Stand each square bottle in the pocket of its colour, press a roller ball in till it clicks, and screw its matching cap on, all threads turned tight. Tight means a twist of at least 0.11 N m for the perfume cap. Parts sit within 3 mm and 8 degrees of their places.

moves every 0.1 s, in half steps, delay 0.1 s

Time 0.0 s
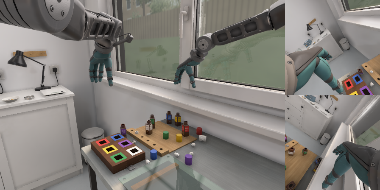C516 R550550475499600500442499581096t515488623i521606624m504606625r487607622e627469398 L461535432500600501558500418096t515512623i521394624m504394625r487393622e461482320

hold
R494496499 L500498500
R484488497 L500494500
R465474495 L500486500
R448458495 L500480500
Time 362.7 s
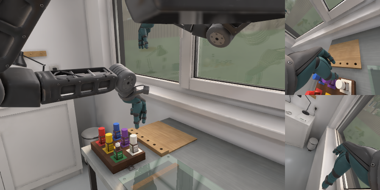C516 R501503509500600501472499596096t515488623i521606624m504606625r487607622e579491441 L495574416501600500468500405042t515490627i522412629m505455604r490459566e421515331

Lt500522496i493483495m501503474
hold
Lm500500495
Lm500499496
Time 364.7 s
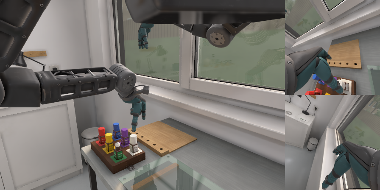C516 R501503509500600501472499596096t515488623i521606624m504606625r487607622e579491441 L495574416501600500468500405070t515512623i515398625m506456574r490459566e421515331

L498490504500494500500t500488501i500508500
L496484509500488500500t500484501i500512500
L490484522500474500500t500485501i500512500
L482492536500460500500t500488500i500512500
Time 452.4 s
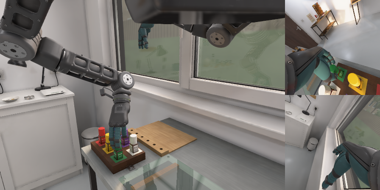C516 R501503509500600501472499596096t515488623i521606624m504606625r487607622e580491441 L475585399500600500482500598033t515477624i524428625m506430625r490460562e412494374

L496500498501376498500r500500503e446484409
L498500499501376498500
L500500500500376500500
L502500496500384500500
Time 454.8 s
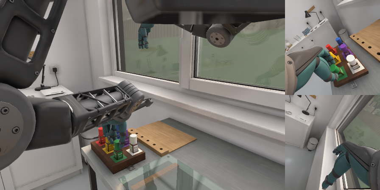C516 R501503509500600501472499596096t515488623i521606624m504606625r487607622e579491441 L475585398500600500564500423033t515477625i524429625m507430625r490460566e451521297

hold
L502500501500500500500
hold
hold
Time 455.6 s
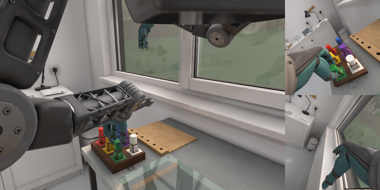C516 R501503509500600501472499596096t515488623i521606624m504606625r487607622e579491441 L475585398500600500564500423026t515473625i524432625m507433625r490460566e452521297

L499500502500522500500i500504500
L500500500500550500500t500499499i500499500m500501499
L497500501500580500500t501480493i499507498m499509496r500500499e375452517
L500500500500602500500t503464483i497516494m499517491r500500497
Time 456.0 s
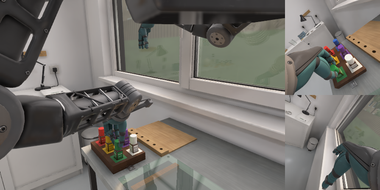C516 R501503509500600501472499596096t515488623i521606624m504606625r487607622e579491441 L476585398500600500545500411021t516471625i524435625m506436625r490460566e438516299

L500500500500612500500t505455475i497522491m499523488
L500500500501612498500t506455473i496524490m499525487r500500497
L498500499499600497500t505455473i496526489m501525487r500500497
L496500500498586499500t503459476
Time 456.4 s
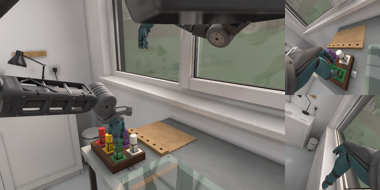C516 R501503509500600501472499596096t515488623i521606624m504606625r487607622e580491441 L476585398500600501470501405013t519464623i522435625m501437625r490460562e411500314

L498500499498578499500t499463479i500525490m504522488r500500497
L498500499499574497500t495468483i503522492m503519490r500499497
L496500500499570497500t490474488i503518494m504515493
L497500501498568499500t487482492i498511496m506513494r500499498
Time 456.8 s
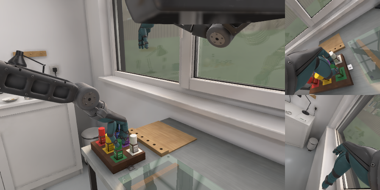C516 R501503509500600501472499596096t515488623i521606624m504606625r487607622e579491441 L475585398500600500425500434008t524462622i524438624m499439624r490459558e400490330

L500500500500570500500t485489495i498507498m505511495r500499498e486478571
L502502501498576499500t489493497i498503499m503510496
L501500503498580499500t495495499i500498501m503509497r500499499e501496572
L503500503498590499500t499494499i500496501r500499499e509504578
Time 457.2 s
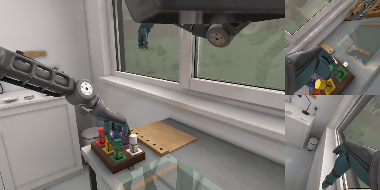C516 R500503509500600501472499596096t515488623i521606624m504606625r487607622e579491441 L475585398500600500402500479015t512467623i524441624m505433626r490458556e399488343

L501502503500604500500t502487496i499500500m500514495r500499500
L502502501498614499500t502483495i499503499
L504502500498618499500i499507498m499514495e538526593
L504500500498618499500t500480493i499508498m499515494
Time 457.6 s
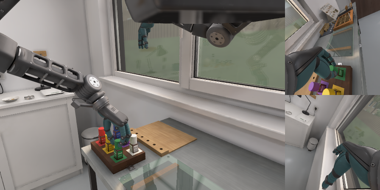C516 R500503509500600501472499596096t515488623i521606624m504606625r487607622e580491441 L475586398500600501409500540017t514468624i523438624m507434626r490457556e402490355

L503500503499618502500
L504500502499618502500t500481494i499506498e553510589
L504500502499618502500t500483494i499504498m500512495
L504502502501616503500t499485496i499503499m500511496
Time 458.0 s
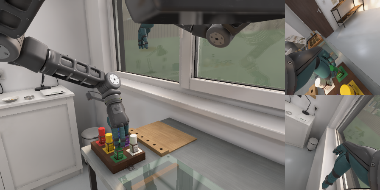C516 R500503509500600501472499596096t515488623i521606624m504606625r487607622e579491441 L475586398501600500468500595016t514468624i523440624m506435626r490457556e412493373

L504502502501616503500t498486496
L504500502501600503500t495484495i499506498m500512495e539492554
L504500502499576502500t493485495m500511496
L502500501499544502500t490487495i500506498m500509496
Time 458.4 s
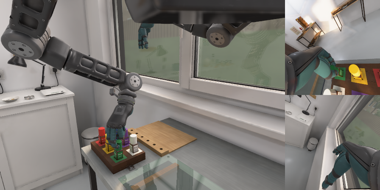C516 R501503509500600501472499596096t515488623i521606624m504606625r487607622e579491441 L475586399501600500549499587016t520468624i523438625m506436626r490457556e422492387

L502500501500520500500t490488496
Lt489489496i500505499
Lt491488496i500501500m501512495
Lt492489496m500511496
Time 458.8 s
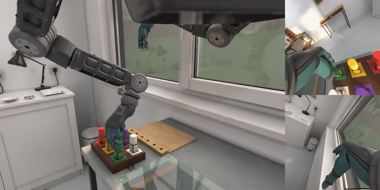C516 R500503509500600501472499596096t515488623i521606624m504606625r487607622e579491441 L475586399501600500560500580014t519467624i523441624m506435626r490457556e423492388

Lt496495499m500505499
Lt500501500i500499500m499500500
L505492498t500503500i500497500m500497500
L504480500t499504500i500495500m500495500
L505462502502490501500t497511500i500489501m500490499r500501503
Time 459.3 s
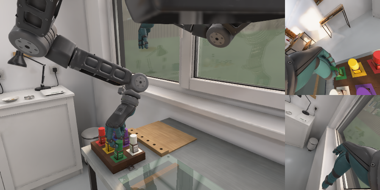C516 R501503509500600501472499596096t515488623i521606624m504606625r487607622e579491441 L476584398501600500560500580020t519471624i523438624m506433626r490457556e422492388

L509446508502478501500t497510500i500490501m500493499r500501505
L526452520499458502500t497507500m500497500r500501505
L546474535497438501500i500496501r500501505
L556502542498430499500i500498500r500501505
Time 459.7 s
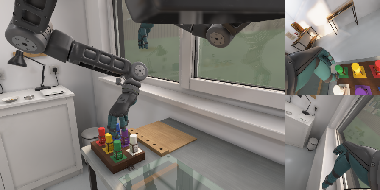C516 R500503509500600501472499596096t515488623i521606624m504606625r487607622e580491441 L479576401500600500542500591037t516479624i524429625m506426626r490458561e420490388

L551524538500434500500i500499500r500501504
L536536527500452500500m501500499
L523540517500470500500
L511536509503486499500
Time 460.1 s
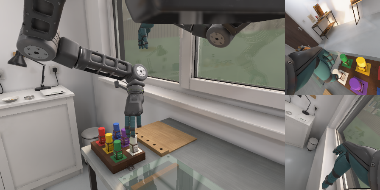C516 R501503509500600501472499596096t515488623i521606624m504606625r487607622e579491441 L488580408500600499502501600038t515480624i524427625m506427625r490459566e426495388

L505530502e510506502
L500518500
hold
hold
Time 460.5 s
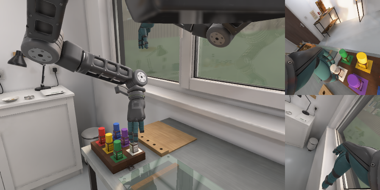C516 R501503509500600501472499596096t515488623i521606624m504606625r487607622e580491441 L490586409500600501498499600038t515480624i524427625m507427625r490459566e428497389

hold
hold
L498500499t500497500i500502500m500502500
L496500498t500492500i500508500m500508500
Lt500486497i500506499m499506499r500500499
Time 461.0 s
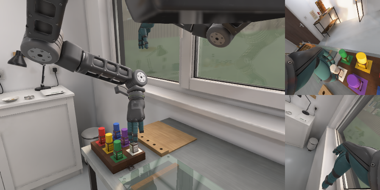C516 R501503509500600501472499596096t515488623i521606624m504606625r487607622e580491441 L489586409500600501499499600033t516477624i524430625m507429625r490459566e428497388

Lt499496500i500503500m500503500r500500501
Lt500497500i500504500m500504500
L500500500500504500500t500505501i500498501r500500501
L500500500500520500500
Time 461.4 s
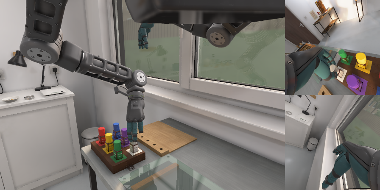C516 R501503509500600501472499596096t515488623i521606624m504606625r487607622e580491441 L489586409500600501499499600023t515472624i524434625m507435625r490460566e428497389

L500500500500542500500t501486496i499506498m499505498r500500499
L503500499500568500500t503468489i498517495m499512495r500500497
L503500499499584502500t504465486i498519494m499514493
L503500499499576502500t503469486m500515492r500500497
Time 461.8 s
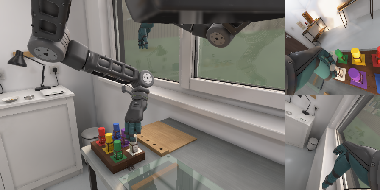C516 R501503509500600501472499596096t515488623i521606624m504606625r487607622e580491441 L489586408501600501534499594017t517468623i523435625m506437624r490459565e431497392

L498500499499556502500t500465483i497520493m500517492r500500497
L496500500500530500500t498462479i497523490m500518490
Lt498459476i497526489m499520489r500500497
Lt496460477i497525490m499519490r500500497
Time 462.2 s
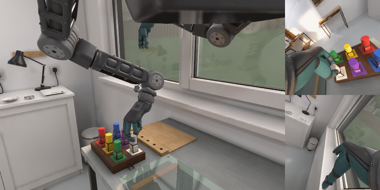C516 R501503508500600501472499596096t515488623i521606624m504606625r487607622e580491441 L490586408501600500563500577016t522467623i526435625m507438624r490459561e436495396

Lt495463481i495521492m498516492
Lt496473489i495514496m498511495
Lt499491497i500505498m500504498r500500501
L498498499t502501500i504500500m502499500
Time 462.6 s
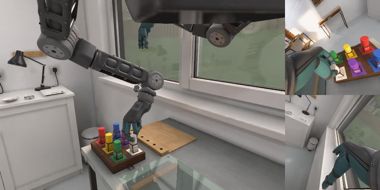C516 R501503509500600501472499596096t515488623i521606624m504606625r487607622e580491441 L489586408500600500563500577016t520468624i526435625m506438624r490459559e436495396

L497488501t502503500i502498500m502497500
L497472501t501505500i502496500m501495500e490482507
L494448499t497511500i500491500m500489500r500500503
L485430495t495510501i497493500r500500505
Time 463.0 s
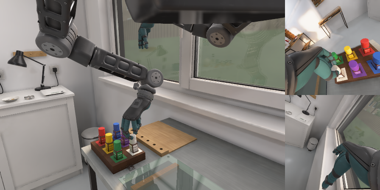C516 R501503509500600501472499596096t515488623i521606624m504606625r487607622e580491441 L488580408500600500563500578028t522474624i528430625m507432624r490459560e434492397

L472412490t494506501m499495501
L462404488i497500500r500500503e447428501
L457414488r500500502e450424500
L460434491
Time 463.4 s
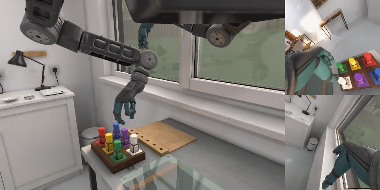C516 R500503509500600501472499596096t515488623i521606624m504606625r487607622e580491441 L481562406500600501563499578039t516480625i525427625m506427625r490460565e423479397

L472466490t499500500i499500500
L484494493
hold
hold
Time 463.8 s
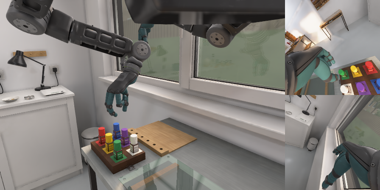C516 R501503509500600501472499596096t515488623i521606624m504606625r487607622e579491441 L477558405500600500563500578038t515480625i524427625m506427625r490460566e419476394

hold
L500500500
hold
hold
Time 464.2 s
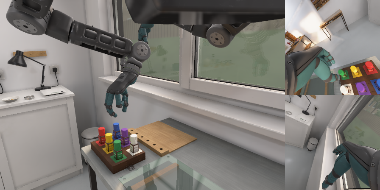C516 R501503509500600501472499596096t515488623i521606624m504606625r487607622e579491441 L477558405500600500563500578038t515480625i524427625m506427625r490459566e419476394

hold
hold
hold
